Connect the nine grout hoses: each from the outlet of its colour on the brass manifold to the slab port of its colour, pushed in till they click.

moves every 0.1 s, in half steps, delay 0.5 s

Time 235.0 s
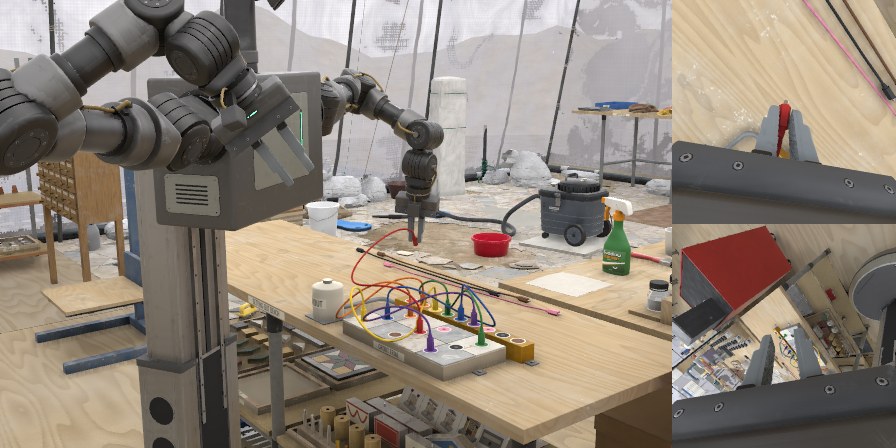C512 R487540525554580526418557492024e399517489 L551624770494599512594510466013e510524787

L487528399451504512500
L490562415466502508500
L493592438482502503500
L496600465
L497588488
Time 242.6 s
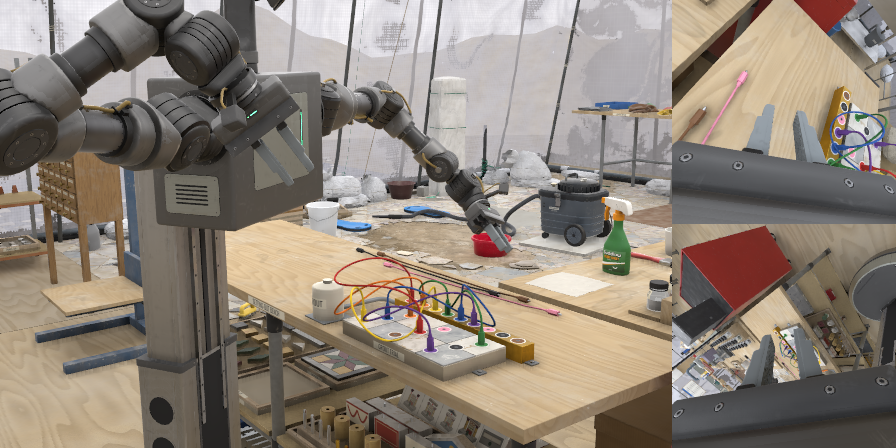C512 R487540525554580526418557492024e399517489 L607623737543563435436470429024e530534780

hold
hold
hold
hold
hold
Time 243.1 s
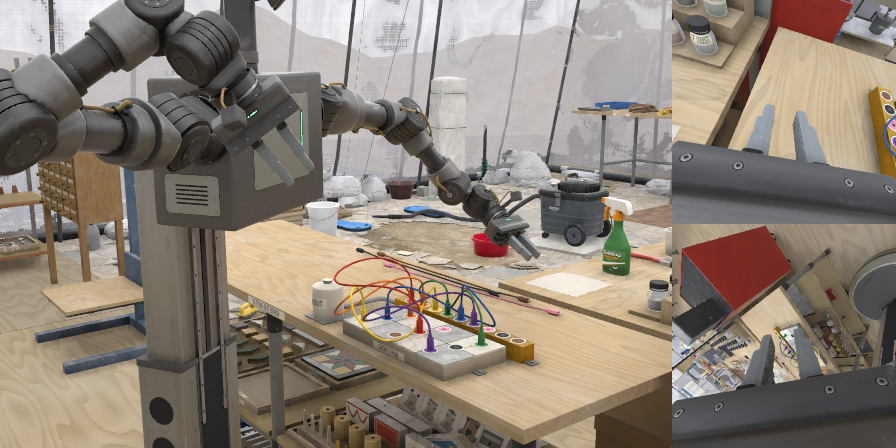C512 R487540525554580526418557492024e399517489 L625628736552553433422500438024e543544770

L502502499
hold
L502500499
hold
hold
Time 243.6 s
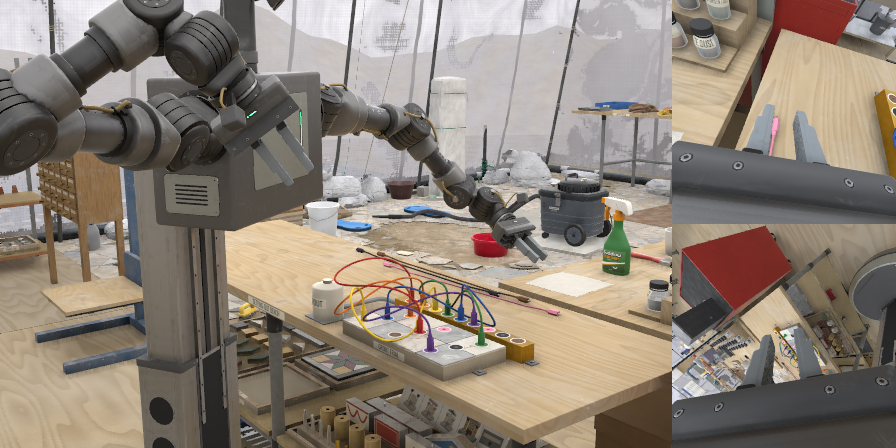C512 R486540525554580526418557492024e399517489 L627629736553553433422500438024e545547768

hold
L500502500
R500508500e500510500 L500510500e503506497
R500524500e500524500 L500524500e506520498
R500542500e500542500 L500540500e502538499
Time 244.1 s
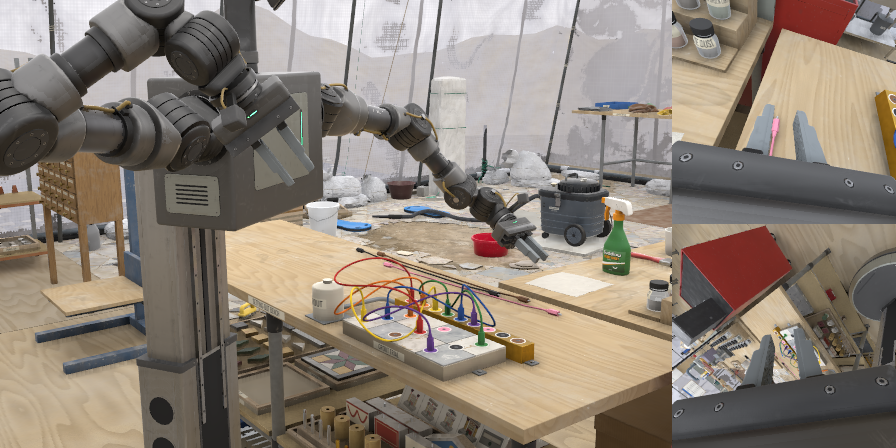C512 R487540525554580526418557492024e399517489 L628629736553553434422500438024e545547768

R500554500e500552500 L500554500e501552497
R500560500e497556499 L500560500e502558495
R500556500e497552499 L500556500e502554495
R500546500e500546500 L500546500e502546499
R500544500e500544500 L500544500e500544500
R498544501e500546500 L500544500e499544503
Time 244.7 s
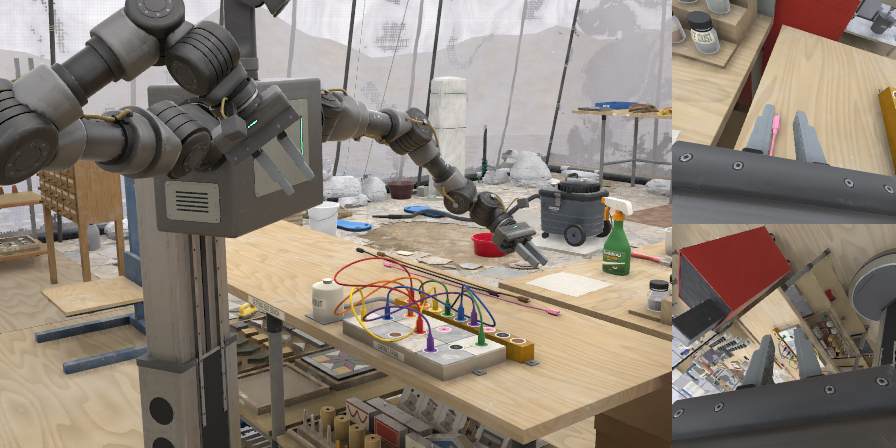C512 R487545525554580526418557492024e399521489 L628634736553553434422500438024e546551768

R500536500e503542501 L500536500e494536507
R500520500e506526499 L500520500
Re504510498
hold
hold
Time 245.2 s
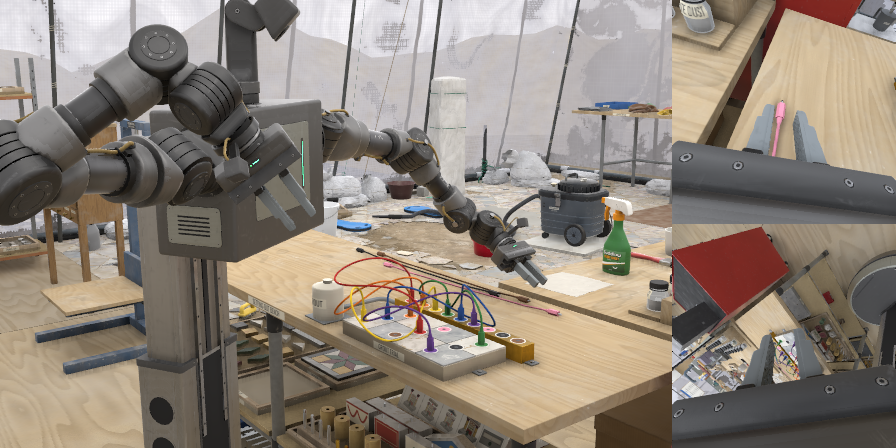C512 R487558525554580526418557492024e399533489 L628646736553553434422500438024e546564767

hold
hold
L514506483
L526514465
L536532452
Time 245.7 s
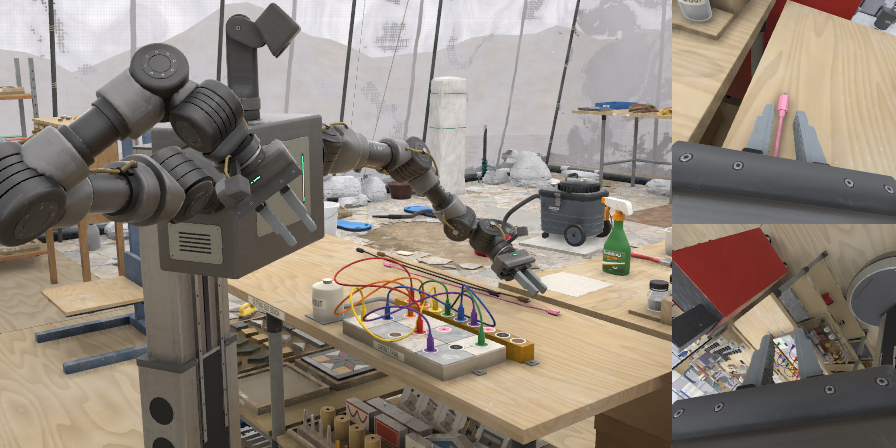C512 R487562525554580526418557492024e399539489 L628651736553553434422500438024e546568768

L533546455500498500500
L523546468
R500500500 L510534487
L502518499
L496510502
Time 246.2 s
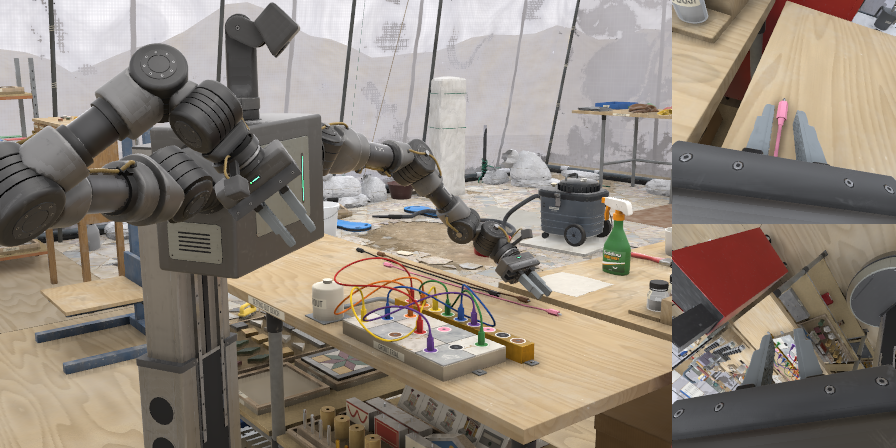C512 R487562525554580526418557492024e399539489 L631653732553553433422500438024e548570766

hold
L500502500
hold
L500500500500500500476
hold
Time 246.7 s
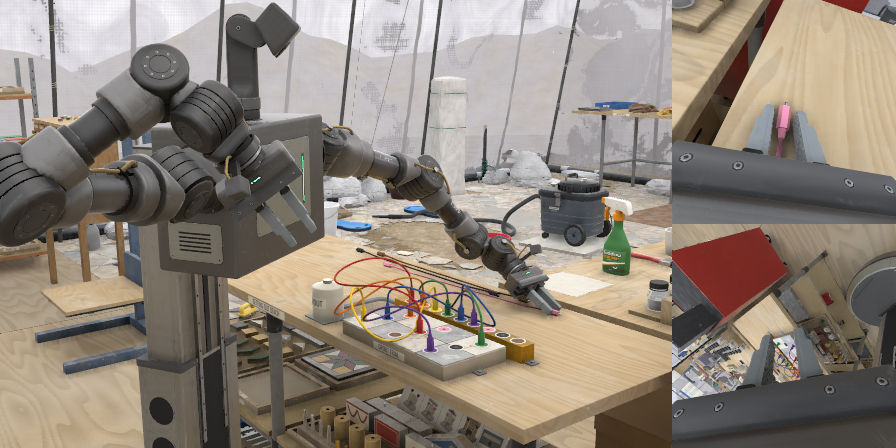C512 R487562525554580526418557492024e399539489 L635661727553553434422500437024e552579758

hold
hold
hold
hold
L500492500
L500474500
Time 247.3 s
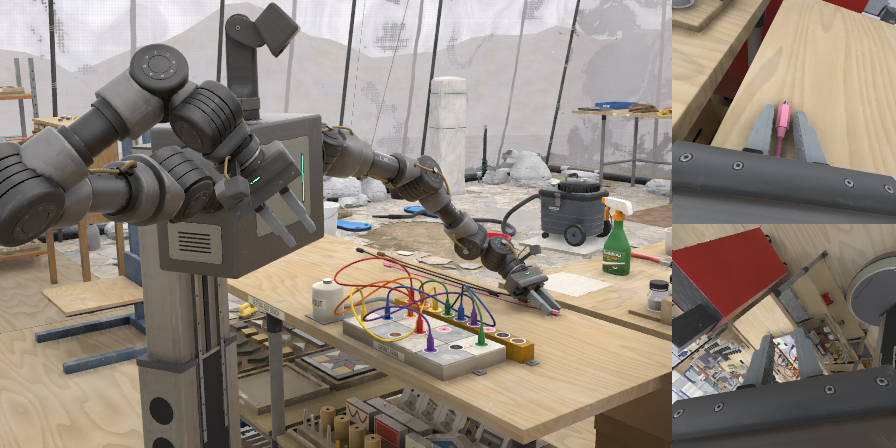C512 R487562525554580526418557492024e399539489 L635661727553553434422500437023e552579758

L502452499
L500432500
L500438500
L498462501
hold
L500500500
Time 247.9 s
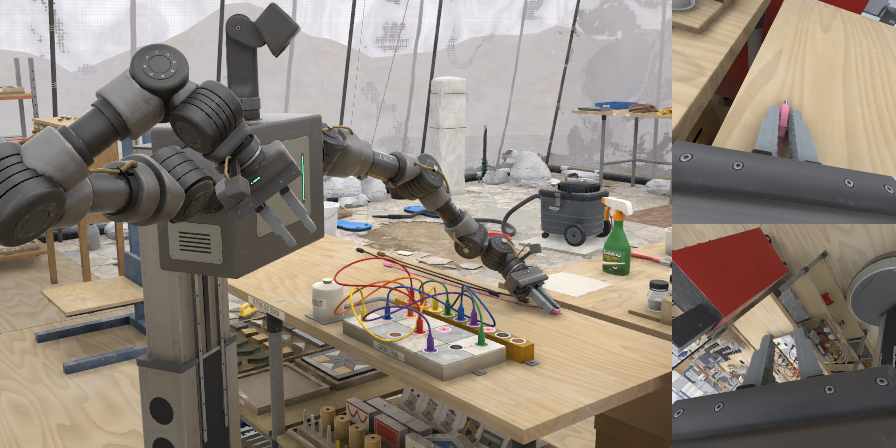C512 R487562525554580526418557492024e399539489 L635660727553553434422500437013e552577760

hold
hold
L478478485497496512500
L455456471491490525500
L442442462488484538500
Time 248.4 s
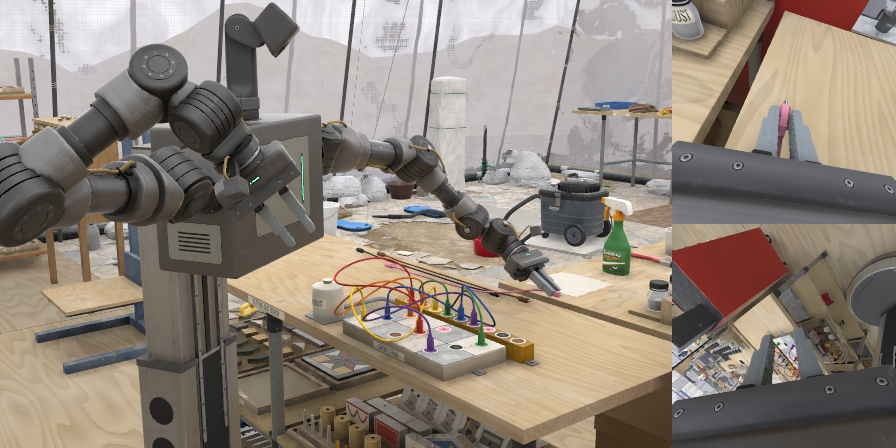C512 R487562525554580526418557492024e399539489 L635649727553553434422500437013e550568765

L438446463487482545500
L443450464486480549500
L446454466487478551500
L452456469488476553500
L452458470490474552500
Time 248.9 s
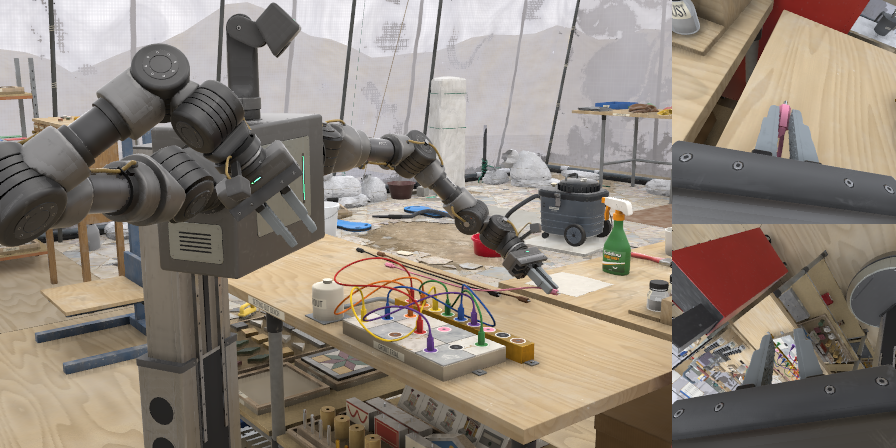C512 R487562525554580526418557492024e399539489 L631645725552555434424493435013e547563768

L452460470489472550500
L450464469491472550500
L450468469494470551500
L449470468495470550500
L449476468495470550500
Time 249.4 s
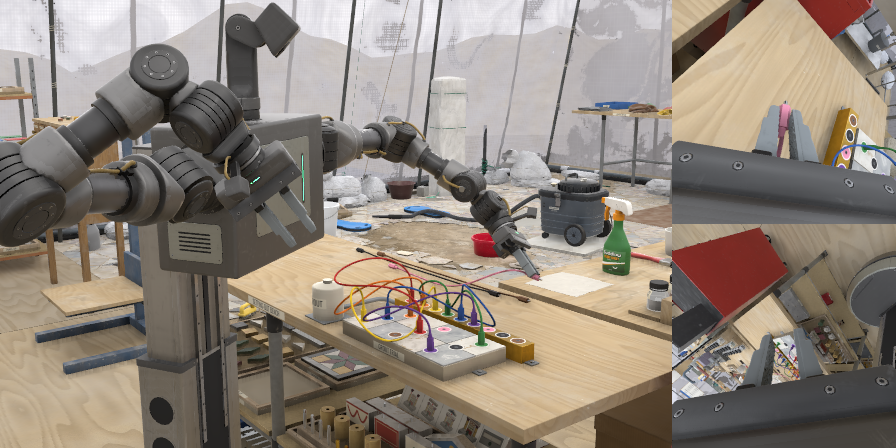C512 R487562525554580526418557492024e399539489 L618634716539566436447460426013e536555776

L448480466497470549500
L446484466499470548500
L444486465499468548500
L444492465501468548500
L444496465503468547500
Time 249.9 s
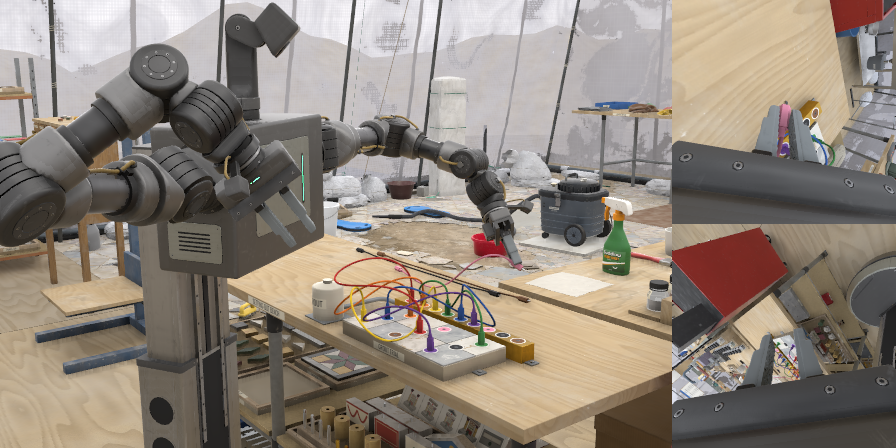C512 R487562525554580526418557492024e399539489 L606625709525576439487441421013e534553778

L441498464505466548500
L440500463505466548500
L438500462507466547500
L436500462508466544500
L433502461510466544500
